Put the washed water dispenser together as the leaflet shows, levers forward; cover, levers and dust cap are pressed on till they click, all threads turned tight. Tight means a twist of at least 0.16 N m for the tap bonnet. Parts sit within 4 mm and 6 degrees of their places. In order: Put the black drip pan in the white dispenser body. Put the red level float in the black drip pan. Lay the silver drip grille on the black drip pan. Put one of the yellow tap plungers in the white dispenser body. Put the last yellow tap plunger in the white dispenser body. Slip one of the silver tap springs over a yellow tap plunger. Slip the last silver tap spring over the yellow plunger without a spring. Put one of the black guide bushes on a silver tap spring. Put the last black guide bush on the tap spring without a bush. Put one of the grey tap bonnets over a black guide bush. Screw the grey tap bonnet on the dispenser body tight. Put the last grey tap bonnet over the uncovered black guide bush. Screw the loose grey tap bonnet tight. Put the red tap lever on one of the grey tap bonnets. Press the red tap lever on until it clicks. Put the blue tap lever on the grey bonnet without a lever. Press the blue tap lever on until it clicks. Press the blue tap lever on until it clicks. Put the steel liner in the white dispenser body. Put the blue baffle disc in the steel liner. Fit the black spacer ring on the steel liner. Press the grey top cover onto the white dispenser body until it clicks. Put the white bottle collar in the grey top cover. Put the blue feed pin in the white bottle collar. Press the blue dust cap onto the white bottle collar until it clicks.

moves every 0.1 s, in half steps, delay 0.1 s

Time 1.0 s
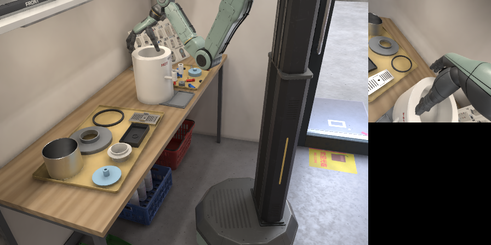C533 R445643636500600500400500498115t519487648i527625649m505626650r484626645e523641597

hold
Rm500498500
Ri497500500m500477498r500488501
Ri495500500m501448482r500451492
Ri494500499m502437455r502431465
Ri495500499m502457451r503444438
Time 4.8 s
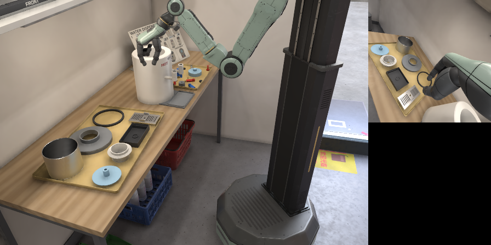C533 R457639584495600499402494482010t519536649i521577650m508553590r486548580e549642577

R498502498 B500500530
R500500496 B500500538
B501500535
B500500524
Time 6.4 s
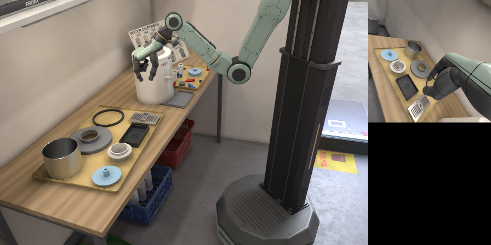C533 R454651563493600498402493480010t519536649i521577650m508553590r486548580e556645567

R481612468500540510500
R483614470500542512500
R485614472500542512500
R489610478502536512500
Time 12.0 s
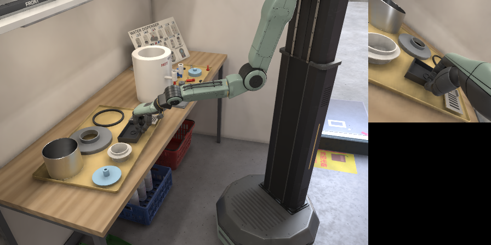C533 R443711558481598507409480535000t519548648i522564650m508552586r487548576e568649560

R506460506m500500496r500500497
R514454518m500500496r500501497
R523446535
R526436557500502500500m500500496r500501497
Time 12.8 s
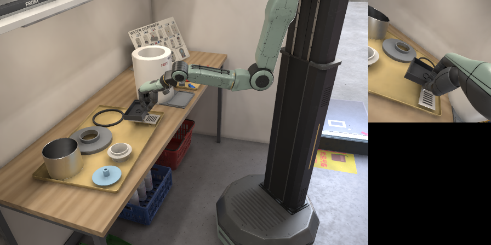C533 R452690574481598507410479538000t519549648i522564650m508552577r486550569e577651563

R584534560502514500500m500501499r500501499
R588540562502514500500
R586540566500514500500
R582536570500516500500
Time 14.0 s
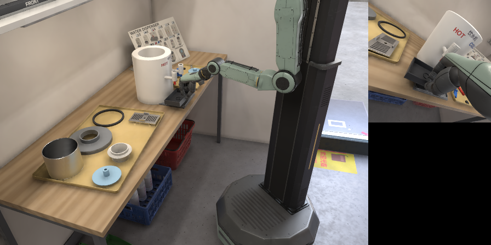C533 R496705626482598511419479555000t519549648i522564649m508554576r486551567e602651555

R509506550
R505514526
R502520508
R500512502
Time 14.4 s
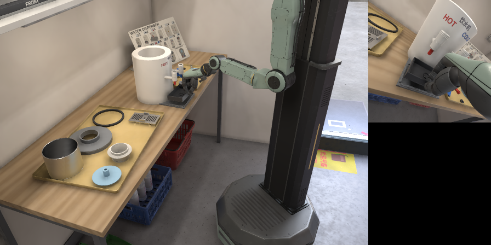C533 R499706637482598511419479555000t519549648i522564650m508554576r486551567e597651557

hold
hold
hold
hold
hold
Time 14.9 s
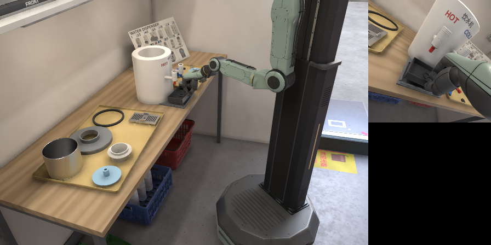C533 R499708637483598512419479555000t519549648i522564650m508554576r486551567e597651557

hold
R500500500500498500500
R500506500502492502500t504522491
R500508502502490506500
R500510502
R500510500500496502500
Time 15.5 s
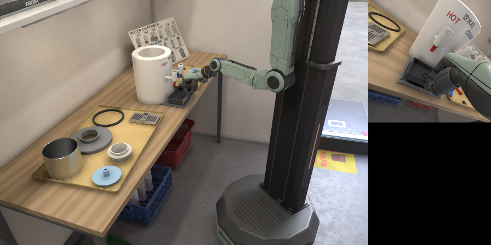C533 R499709638481597512418478552000t519549648i522564649m508554576r486551567e596651557

R500510500
R500510500
R500510500
R500508500
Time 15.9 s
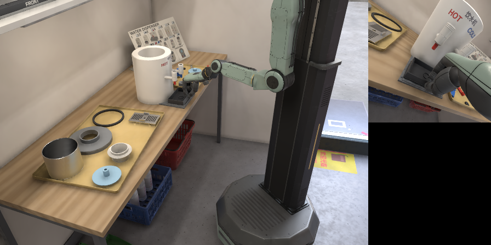C533 R499712638479597512417476550000t519549648i522564649m508554576r486551567e596651558

R500504500
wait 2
R500502500t503514495i503485494
Rt501503499i501496499
Rt500499500i500501500
hold
Rt500499500
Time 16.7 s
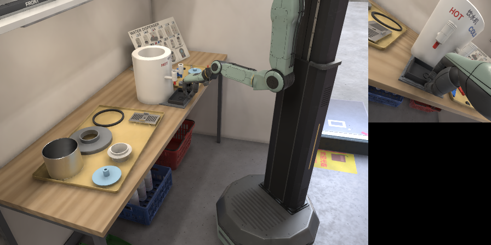C533 R499713638479597512417476550000t519547648i522566650m508554576r486551567e596651558

Ri500500499
Rt500497500i499503500
Rt500491500i498509500m500499505r500498505
Rt500490500i498511500r500497507
Ri499507500m500499509r500497508
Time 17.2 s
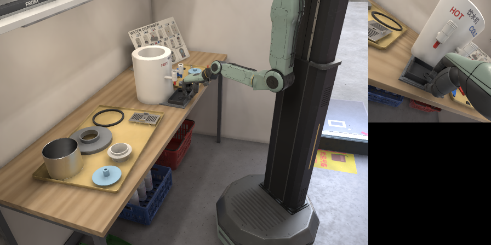C533 R499713638479597512417476550000t519543648i522570650m508554577r486551568e596651558

Rt500497501m500500505r500499507
Rm500501504
Rm500500503r500501503
Rm500500503
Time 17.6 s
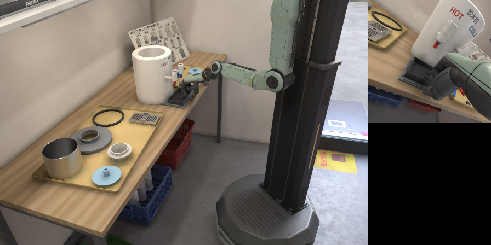C533 R499713638479597512417476550010t519535649i521577650m508553585r487548578e596651558

hold
Rm500500502
R502496498
R504482498
R506468498
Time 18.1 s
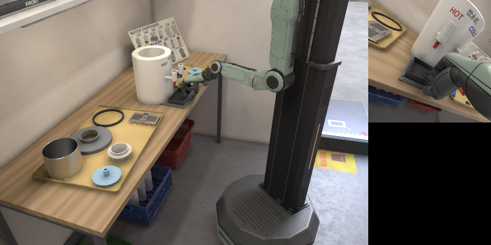C533 R499713638479597512417476550010t519535649i521577650m508553589r487549579e596651558

R508462498
R512460504
R519462524
R527468547500502500500
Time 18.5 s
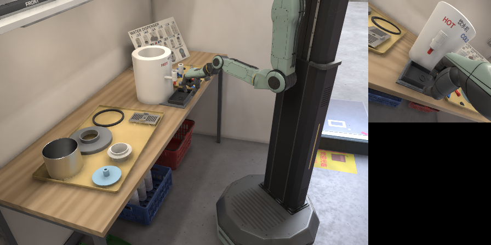C533 R501705638479597512417476550010t519535649i521577650m508553589r487549579e597651556

R536480577498506500500
R541492601494512500500
R543498613488526502500
R545500615482542504500
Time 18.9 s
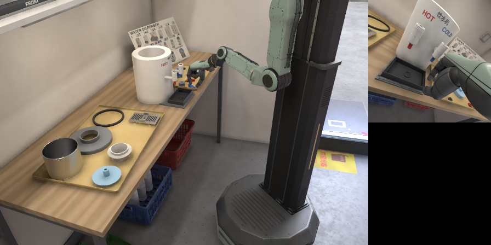C533 R508700654479597511419476554010t519535649i521577650m508553589r487549579e592652562

R545502615478554507500
R545500615478560511500
R545498615478562515500
R547498615480566519500
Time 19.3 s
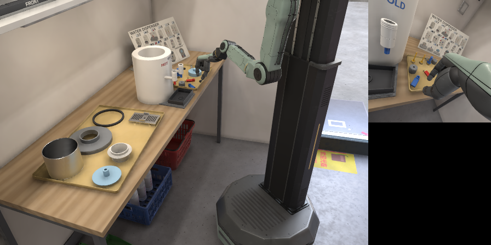C533 R518700679475597503447484583010t519535649i521577650m508553589r487549579e586651575

R547496613485568520500
R547496611487566522500
R545494611491564524500
R545494609495560522500
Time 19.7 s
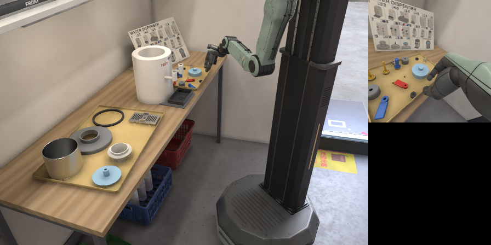C533 R529699704460592505495493600010t519536649i521577650m508553589r487549579e583648590

R541496601497552520500
R532502587498542516500
R522510565502528510500
R515518542502518506500
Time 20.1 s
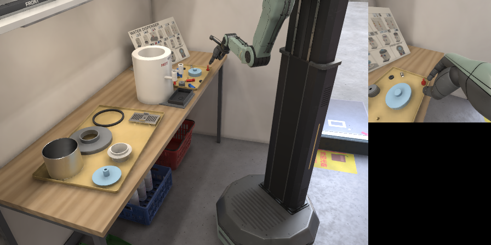C533 R537698727450585518534500594010t519536649i521577650m508553589r487549579e581642604

R506528518502510502500
R500528504502504500500
R496514498
R498502498
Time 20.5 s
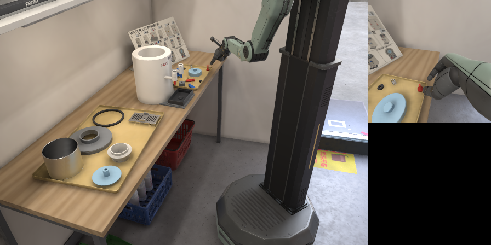C533 R540704733449583523542501591010t519536649i521577650m508553589r487549579e580640610

hold
hold
hold
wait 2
R488512506
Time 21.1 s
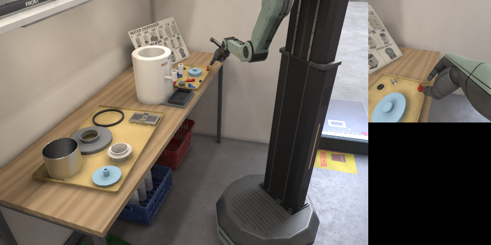C533 R539704733449583523542500591010t519536649i521577650m508553589r487549579e579640609

R478524513
R478524513500502500500
R480522509
R482520506
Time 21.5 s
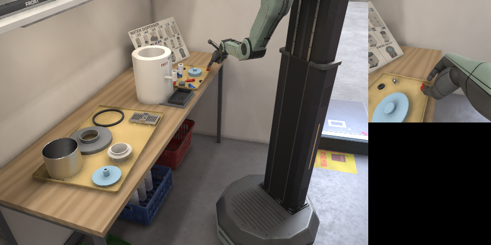C533 R536707735449583523542500591010t519536649i521577650m508553589r487549579e577637614

R486516506
hold
R498502502
hold
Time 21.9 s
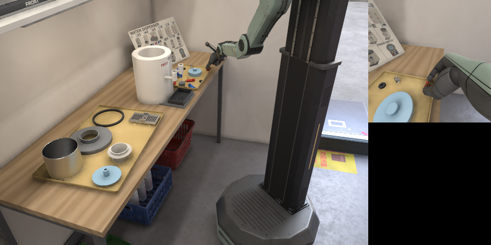C533 R533712737449583524543500590010t519536649i521577650m508553589r487549579e575634618

hold
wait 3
Rt500504500i500498501
R502498498t500506500i500497501
Rt500506500i500495500
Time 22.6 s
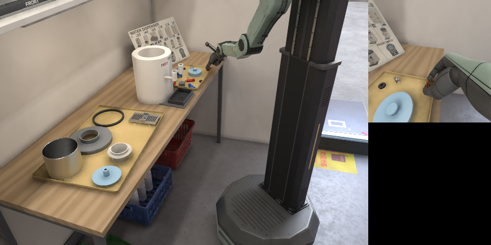C533 R533712737450583524543500590009t519536649i521577650m508553589r487549579e575634618

Rt500505500i501493500
Rt500505500i501494500
Rt500505500i501494500
Rt500505500i501493500
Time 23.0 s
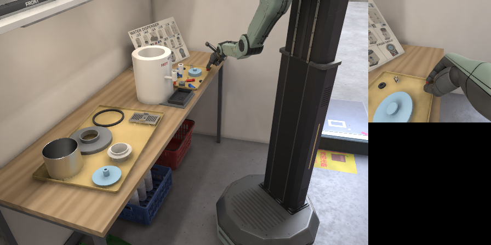C533 R533712736450583524543500590000t519544649i521570651m508553589r487549579e575634617

Rt500503499i500496499
Rt501506497i501493497m500500498r500500498
Rt501510496i501491496m500500496r500500496
R500492500
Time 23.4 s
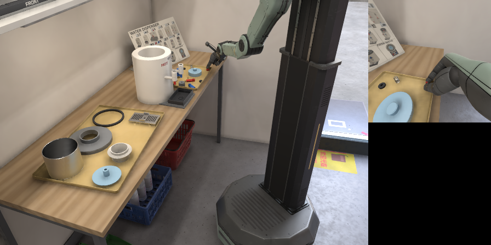C533 R533711736450583524543500590000t519545649i522567651m508553588r487549579e575634617

R500478500t501510497i501490497m500500496r500500497
R500466498i502490497m500500496r500500497
R498462496m500500496r500500497
R496460482m500500496r500501497
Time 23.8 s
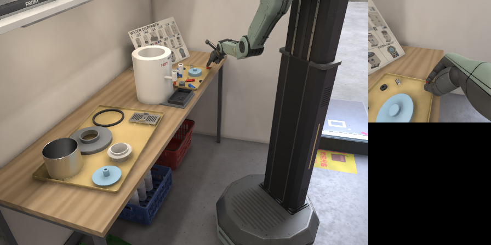C533 R533707736450583524543500590000t519545648i522567651m508553583r487549574e576636615

R493456462m500500496r500501497
R492456444
R488456428m500501497r500501497
R486458418
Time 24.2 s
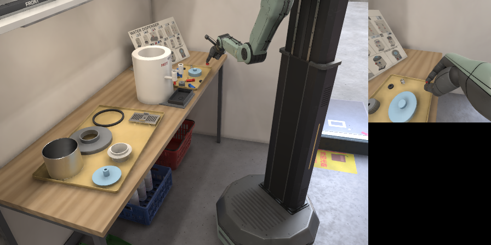C533 R532698729450583524543500590000t519545648i522567651m508553578r487550570e577642605

R479464407
R475470397r500501499
R471478391
R467488389
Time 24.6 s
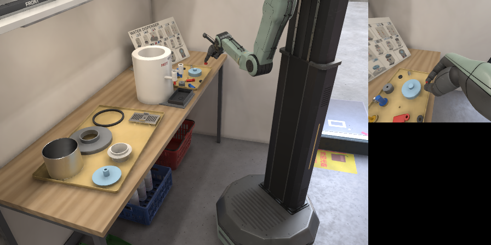C533 R528689708450583525543499590000t519545648i522567651m508554576r486551568e581648587

R463500391
R457508393
R451516395498500502500
R447524399
